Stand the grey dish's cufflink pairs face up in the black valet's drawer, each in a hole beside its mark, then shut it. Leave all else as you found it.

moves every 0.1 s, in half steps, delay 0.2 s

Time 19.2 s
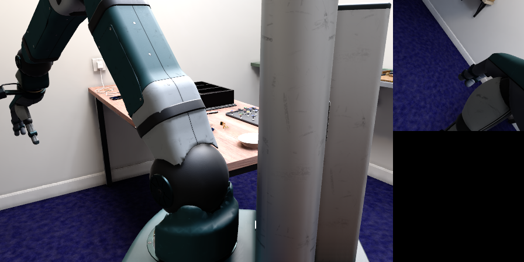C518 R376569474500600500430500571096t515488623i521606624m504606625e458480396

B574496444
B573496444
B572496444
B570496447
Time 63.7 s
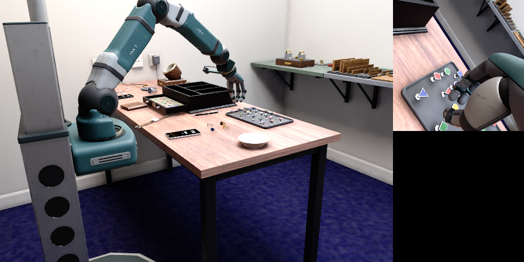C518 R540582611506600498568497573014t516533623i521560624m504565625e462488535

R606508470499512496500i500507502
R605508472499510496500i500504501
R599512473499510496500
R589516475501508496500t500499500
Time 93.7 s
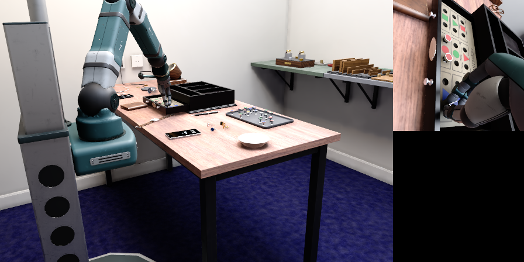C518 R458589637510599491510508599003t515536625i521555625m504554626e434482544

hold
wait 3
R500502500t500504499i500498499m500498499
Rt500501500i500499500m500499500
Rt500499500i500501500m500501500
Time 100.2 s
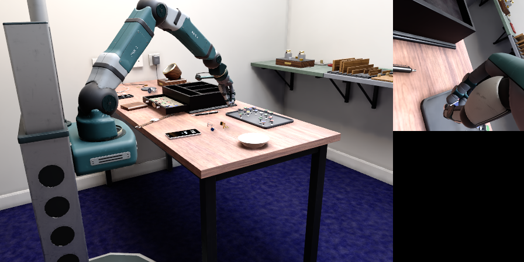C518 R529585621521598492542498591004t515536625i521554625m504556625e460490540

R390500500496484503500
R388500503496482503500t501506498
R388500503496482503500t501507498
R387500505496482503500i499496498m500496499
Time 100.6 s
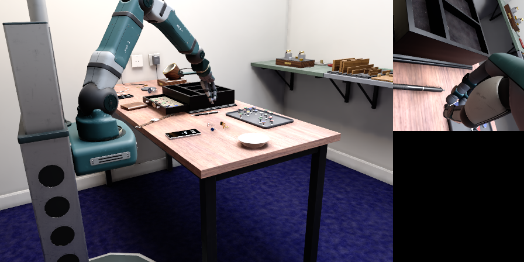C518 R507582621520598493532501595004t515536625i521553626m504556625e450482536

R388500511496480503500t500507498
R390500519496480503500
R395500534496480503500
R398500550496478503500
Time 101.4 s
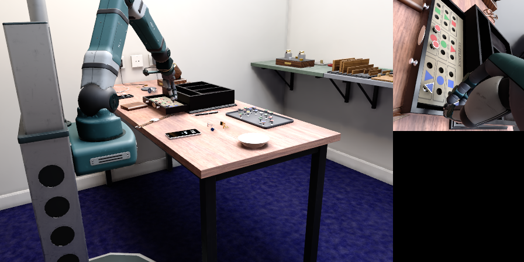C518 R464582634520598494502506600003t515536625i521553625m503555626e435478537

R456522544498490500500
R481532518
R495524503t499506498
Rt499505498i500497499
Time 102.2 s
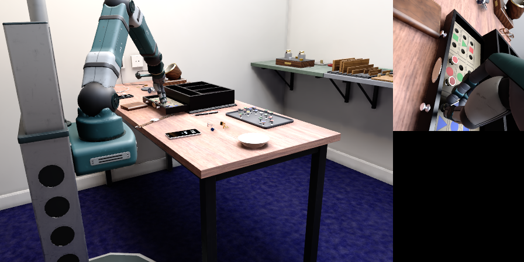C518 R453588646520598493493508599003t515536624i521553625m503555626e433485549

hold
R500504498
R500508498
R502510498
R502508500
R500504500
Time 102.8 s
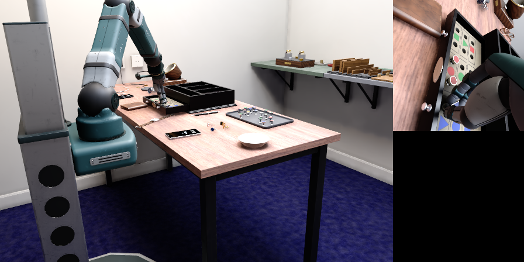C518 R453589646520598493493508599003t515536624i521553625m503555626e433486549

hold
hold
R500506498
R500512500t499504499i500498499m501498498
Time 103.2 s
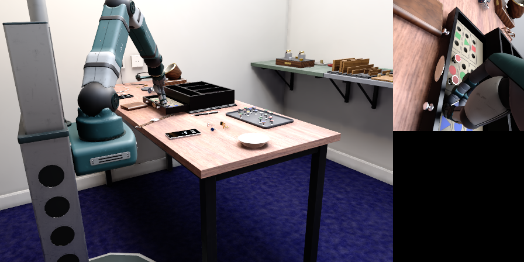C518 R453590646520598493493508599003t515536624i521553625m503555626e433486550

Rt500501500i500499500m500499500
Rt500499500i500502500m500501500
Rt500497499i500504500m500503500
Rt500496500i500506501m500505500
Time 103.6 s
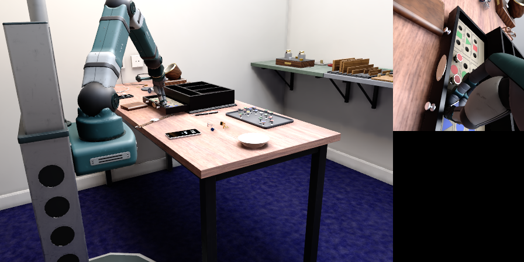C518 R453591646520598493493508599004t515535624i521553625m504555625e433487550

Ri500505501
Rt500499500i500506501
Rt500501500i500506501
R502498500t500497500i500513501m500506500
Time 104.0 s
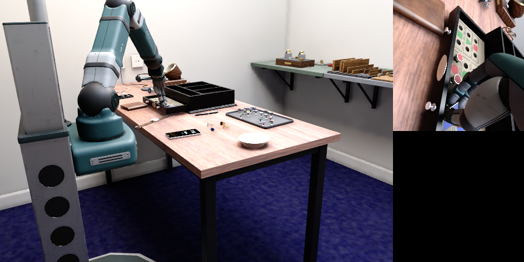C518 R453591646520598493493508599011t515531624i521554624m503560626e433487550

R503476495500502500500i500515501
R512456487502504500500i500514501
R535464462502512502500t501498500i500503501
R562484436503520504500i500497500
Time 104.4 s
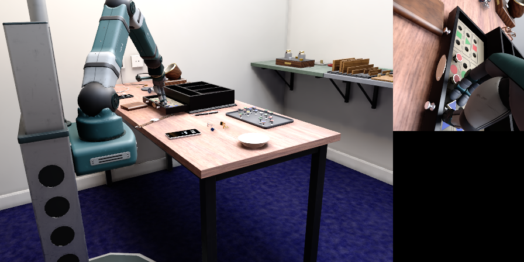C518 R453589646520598493493508599020t514530624i521565625m503564626e433486549

R576498423503524504500m501500500
R582500422502524502500
R590500430502526502500
R598500443503528504500i500499500
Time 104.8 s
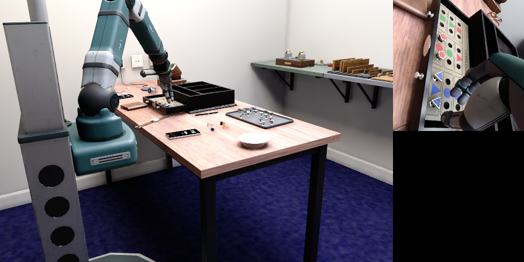C518 R464585634517598493506506600024t515528624i521567625m504566626e435480540

R606500458505528503500
R612500469504528501500
R614500476502528502500
R614500480502526502500
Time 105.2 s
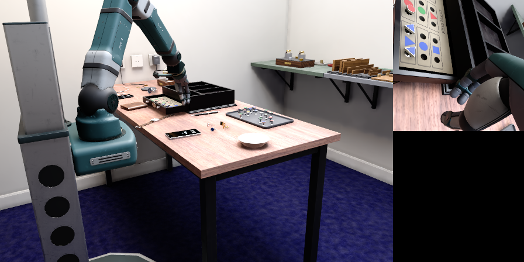C518 R483585622514599493526503597023t515528624i521566625m504566626e440478534

R614500480504526501500
R616500480504524501500
R615500482504524499500
R615502482506522499500
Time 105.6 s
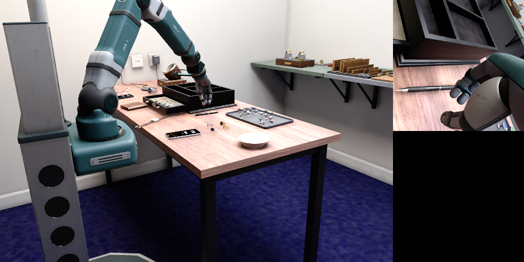C518 R506585618510599493545502589023t515528624i521566625m504566626e449481535

R612502481506522499500
R612500481504522501500
R613500483504520501500
R612500481504520499500
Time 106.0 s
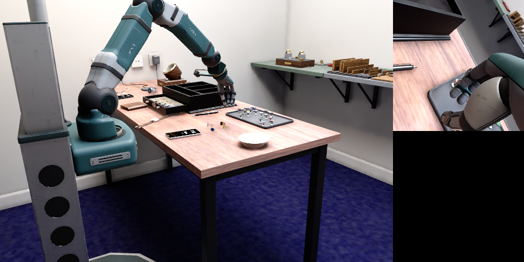C518 R530585614509600495559499581023t515528624i521566625m504566626e460487537

R612500481506520499500
R610500481506518499500
R607506484506518499500
R597510484506516499500
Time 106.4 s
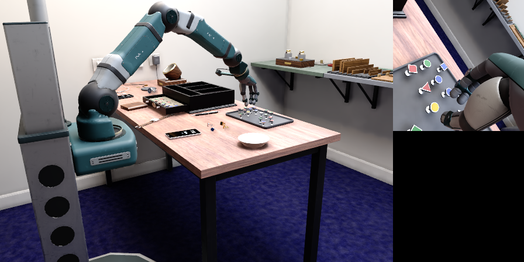C518 R554585611507600497571497570023t515528624i521566625m504566626e471496538

R565522489504510499500
R531530493
R508524498
R502510498
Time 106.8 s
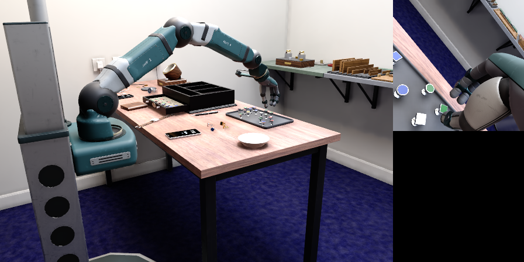C518 R573587608506600499578495562023t515528624i521566625m504566626e481508539

hold
R500498500500500500500
hold
R500500500
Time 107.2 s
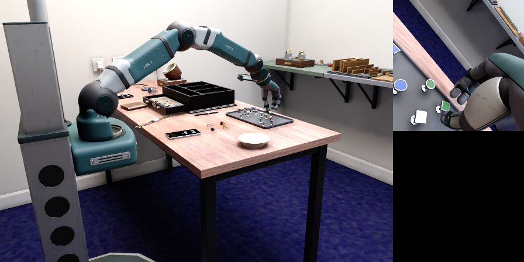C518 R574591608507600499578495562023t515528624i521566625m504566626e482510539

R500502500
R503512504
R505520505
R503524504
R500520502
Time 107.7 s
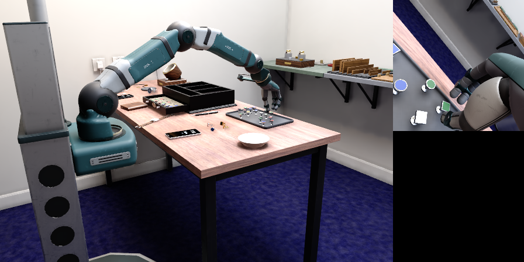C518 R575591608507600499578495562023t515528624i521566625m504566626e483511540

R500510500
R500504500
hold
R500500500t500505500i500495500m500494499
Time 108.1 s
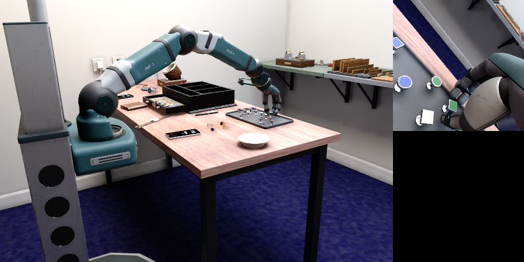C518 R575595608507600499578495562023t515528624i521566625m504566626e484513540

hold
Rt500505500i500495500m500494500
Rt500504500i500495500m500495500
Rt500504500i500495500m500495500
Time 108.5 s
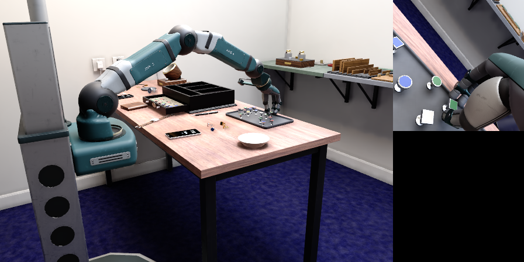C518 R575596608507600499578495562015t515532624i521562625m504561625e484513540

Rt500499500i500499500m500495500
Rt500499500m500495500
Rm500495500
Rt500505499i500496499m500500499
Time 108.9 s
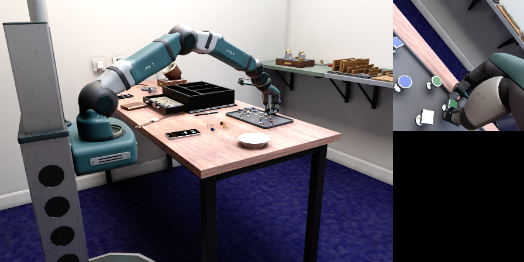C518 R575596608507600500578495562010t515532625i521559626m504555626e484513540

hold
Rt500505499m500501499
hold
hold
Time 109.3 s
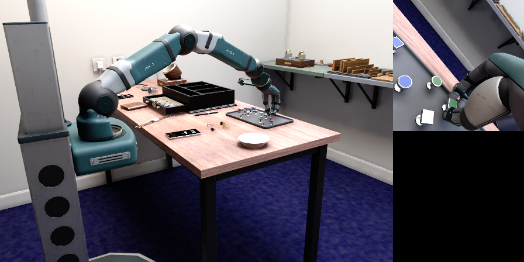C518 R575596608507600499578495562009t515533625i521559626m504554625e484513540

R500470500t501505499i500495499
R496442501
R470432504500498500500
R440444506500494500500
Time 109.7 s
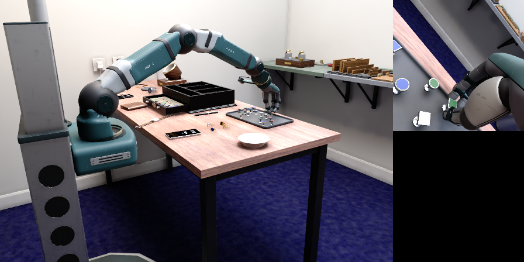C518 R575592608507600499578495562008t515533625i521559626m504554625e483512540

R415464512500490500500
R399486513500488500500
R389500515498486500500
R387502515498486502500t501506498
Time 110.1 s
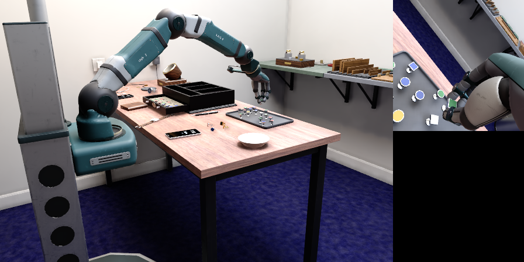C518 R561582610507600500575494566008t515533625i521558626m504554625e475500538

R387500515498486502500t502506498i499495498m500499500
R387500517500486502500t502507498i499494498
R387500517500484500500
R387500517498482500500
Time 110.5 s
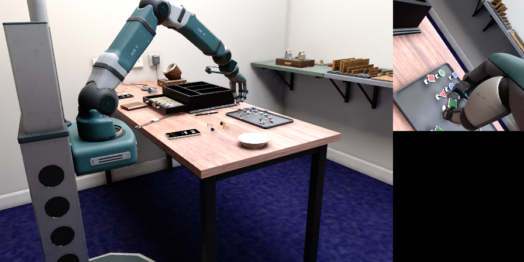C518 R537582613507600500568495574007t515534624i521559626m504554625e463489536

R385500518498482502500i500493498
R385500518498482502500
R385500518500482502500
R385498518500480502500
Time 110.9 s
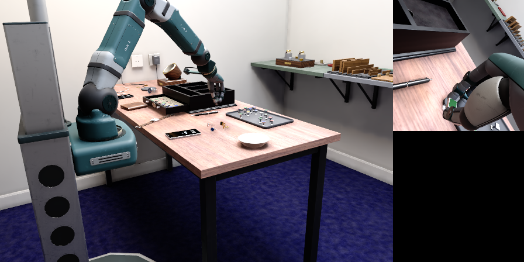C518 R513582617507600501558495582007t515534624i521558626m504553625e452481534

R386498520498480502500
R388500523498478502500
R391502535500478500500
R396500548500478500500
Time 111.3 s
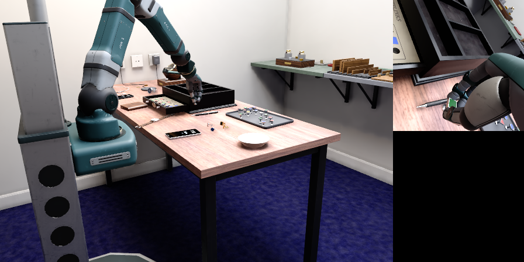C518 R490582620506600502545496589007t515534624i521558626m504553625e443477531

R406500567500478502500
R417500581500480502500
R425500589500482502500
R429500592500482500500
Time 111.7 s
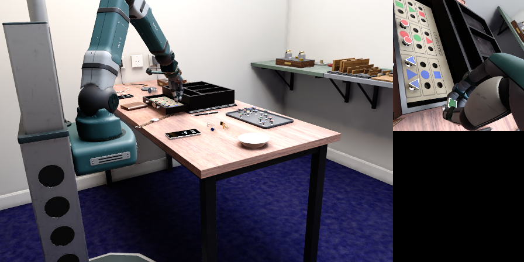C518 R469582631506600502530496595007t515534624i521558626m504553625e437477534

R432500594500484500500
R432500594500484500500
R432500594500486500500
R434500593500486502500
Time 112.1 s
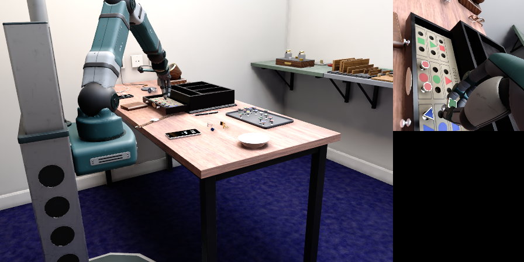C518 R455582651505600502517497598007t515534624i521558626m504553625e434483546

R437504589502488502500
R443510579502490500500
R463522550502494500500
R484532520
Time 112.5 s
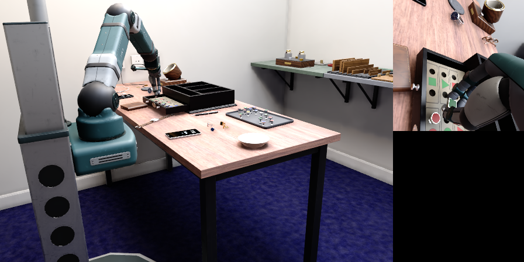C518 R442583671505600502508497600007t515534624i521558626m504553625e430494559

R496524503
R498510500
hold
R500500500500500500500
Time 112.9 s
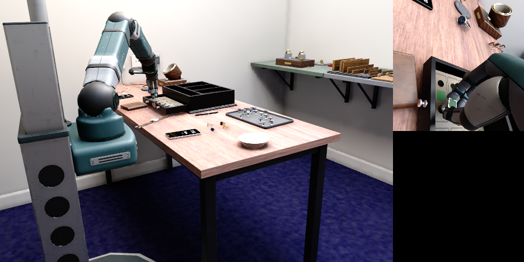C518 R438588675505600503506497600007t515534624i521558626m504553625e429500564

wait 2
R500502498
R500506498
R500508498
R500510500
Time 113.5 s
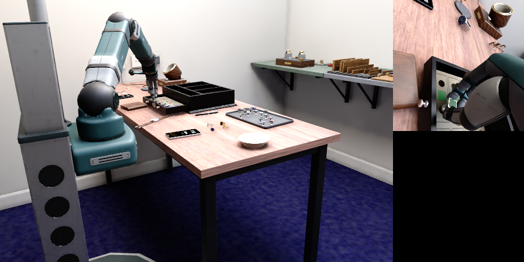C518 R438588675504600503506497600007t515534624i521558626m504553625e429501564

hold
hold
hold
R500504498
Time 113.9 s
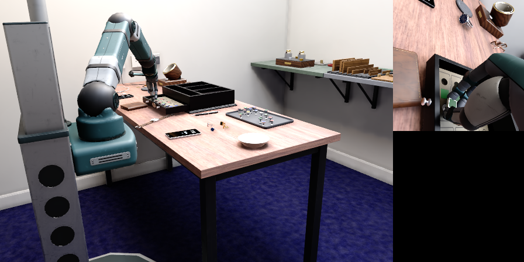C518 R438590675504600503506497600007t515534624i521558626m504553625e429501565

R500508498t502505499i499495498
Rt501502500i500498500
R500502500t500499500i500501500m500501500
Rt500497500i500503500m500504500
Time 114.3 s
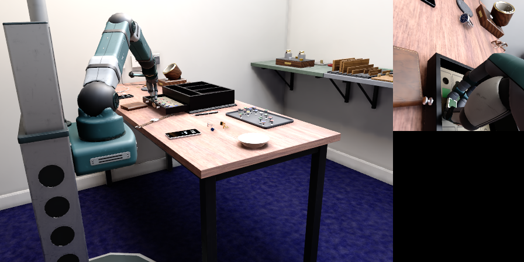C518 R438591675504600503506497600007t516533625i521558626m504553625e429501565

Rt500495499i500505499m500506500
Rt500495499i500506499m500509500
Rt500499500i500503500m500507501
Ri500501500
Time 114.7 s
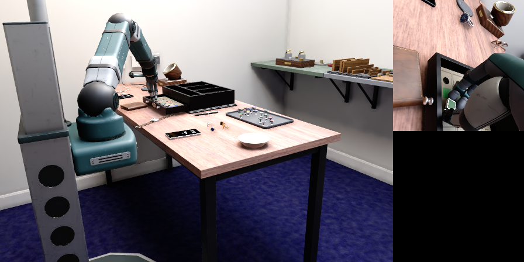C518 R438591675504600503506497600015t515530624i521562626m504558624e429502565

R502496498t500498501i500503500m500505501
R503476495m500504500
R509456486t500498500i500502500
R530464457500504500500
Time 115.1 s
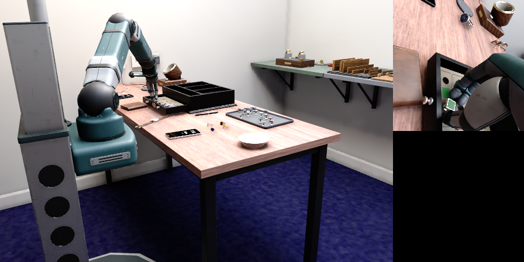C518 R438590675505600503506497600023t515528625i521566625m504565626e429501565

R552486428500510500500
R561498412500512500500
R563500409500512498500
R563500409500512498500
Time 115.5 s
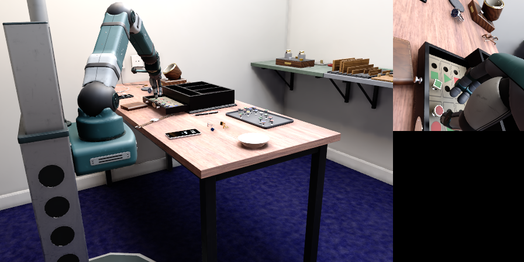C518 R446585664505600503510496599025t515527625i521567626m504567625e431493558

R565500409500514498500
R565500409500514498500
R567500410498514498500
R570500414498516498500
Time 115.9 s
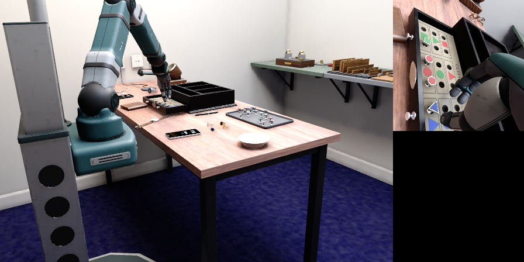C518 R459585644506600504520495598025t515527625i521567626m504567625e434483546

R575500417498518498500
R585500427500520498500
R596502439500520498500
R605502454498520498500
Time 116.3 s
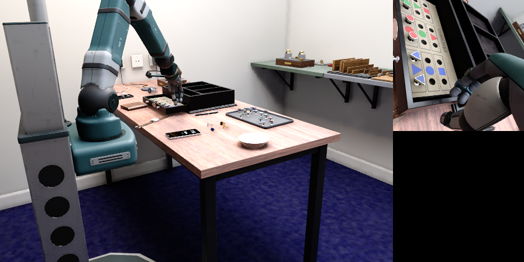C518 R473585626507600502532496595025t515527625i521567626m504567625e437478535

R609500463498520498500
R610500469500520498500
R610500471500520498500
R611500473500520498500
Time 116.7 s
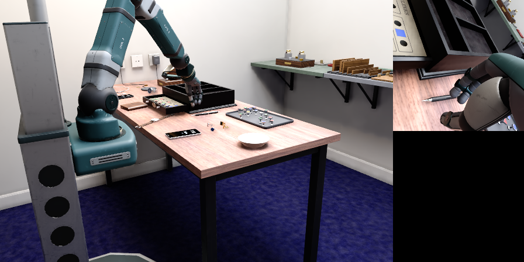C518 R495585617508600500546496589025t515527625i521567626m504567625e443477532

R610500471500518498500
R610500471500518498500
R610500471500516498500
R606504472500516498500
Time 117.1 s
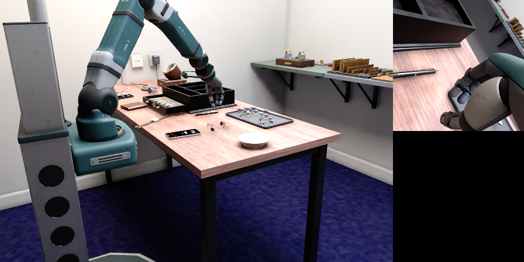C518 R517585611509600499558496582025t515527625i521567626m504567625e451481533

R595510474500514498500t500502500i500499500
R563522481500508498500i500498500m500499500
R531530490500504498500t500501500
R511522496
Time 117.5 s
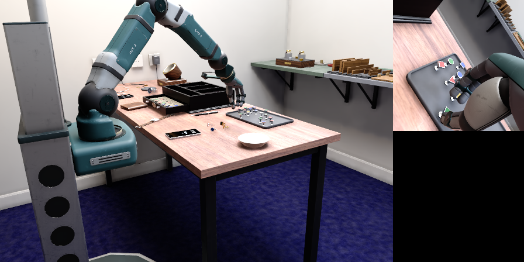C518 R538587606509600497566496575024t515528625i521567626m504567625e461486534

R505510497m500499500
hold
hold
hold
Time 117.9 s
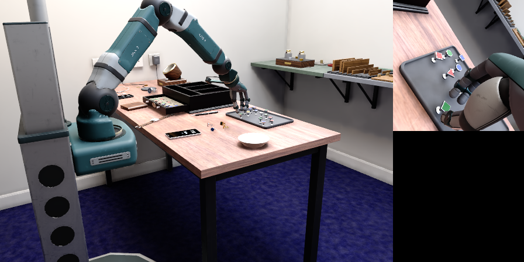C518 R541591605510599497567496574022t515528625i521565626m504566625e465489535

R501510504
R503522505
R503526504
R500520502
R500510500
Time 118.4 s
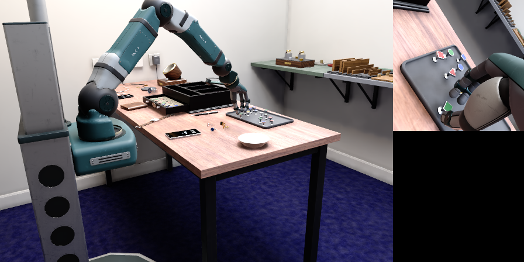C518 R541593606510599497567495574022t515528625i521565625m504565625e466490536

hold
hold
Rt500505500i500495500m500495500
hold
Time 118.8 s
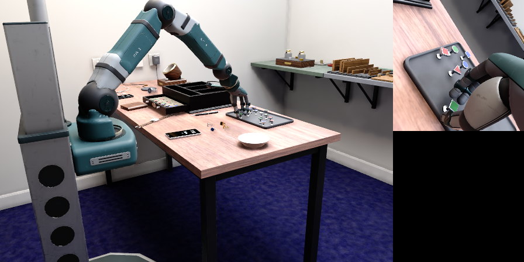C518 R541596606510599497567495574022t515528625i521565625m504565625e467492537

Rt500505500i500494500m500495500
Rt500506500i500494500m500495500
Rt500507499i500494500m500495500
Rt500503499m500495500
